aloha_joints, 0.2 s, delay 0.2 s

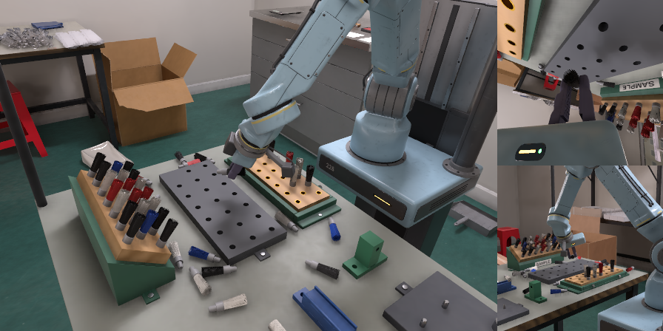R joints -25 33 -22 115 -38 38 59, 533 -15 886, 12 -44 -89, 64 72 -27, 13. Torso joints 466. Base. Camera 879 525 1307, -49 -69 -53, -83 56 3
[-0.444, 0.573, -0.385, 2.008, -0.663, 0.672, 1.033, 0.18, 0.466, 0.000, 0.000, 0.000]

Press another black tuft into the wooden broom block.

[-0.393, 0.575, -0.286, 1.981, -0.696, 0.835, 0.723, 0.01, 0.466, 0.000, 0.000, 0.000]
